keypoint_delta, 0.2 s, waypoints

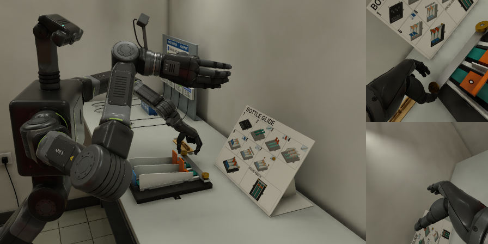R 75 175 912, 75 11 65, 64 8 -76, 96, tips 15 -12 123, 21 106 124, 4 106 125, -13 107 122, -28 104 102. L 36 664 1413, 0 100 0, -100 0 -3, 55, tips 16 -8 124, 24 -77 126, 7 -77 125, -10 -41 66, -21 -39 59. Base. Camera 721, 1 35 94, 100 -2 0

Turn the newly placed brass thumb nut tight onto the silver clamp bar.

R500500500 L510499504516499498483500504t496490500i500500500r500500499l500500500 B500500500
